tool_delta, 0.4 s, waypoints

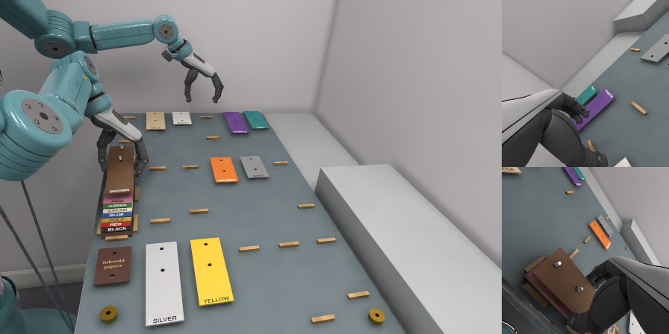R -254 454 683, -14 96 -23, 96 18 20, 45, tips 15 16 124, 21 75 125, 4 77 126. L -109 408 1040, 0 100 0, -97 0 -24, 65, tips 15 -7 124, 22 -86 126, 4 -87 126. Base. Camera 512, 5 52 85, 99 -10 0

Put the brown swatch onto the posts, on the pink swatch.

R499497519508493502485t502507499i501500501m500500500 L500499501500500500501t500500500
